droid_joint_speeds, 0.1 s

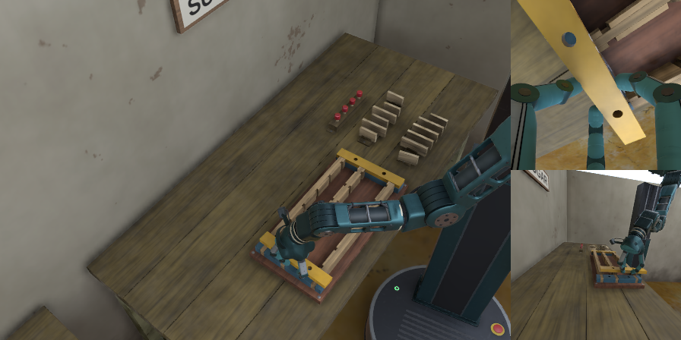R joints 56 26 71 -14 -60 -160, 338 -437 89, -3 1 -100, -27 96 2, 38, tips 0 -25 150, 28 16 153, -21 12 150. Torso joints 842. Base. Camera 924 -154 1260, -54 -35 -77, -46 88 -7

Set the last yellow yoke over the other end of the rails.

[0.03, 0.06, -0.20, 0.03, 0.17, -0.11, 0.84, 0.000, 0.000, 0.000, 0.000, 0.000, 0.000, 0.000, 0.000, 0.000, 0.000, 0.000, 0.000, 0.00]
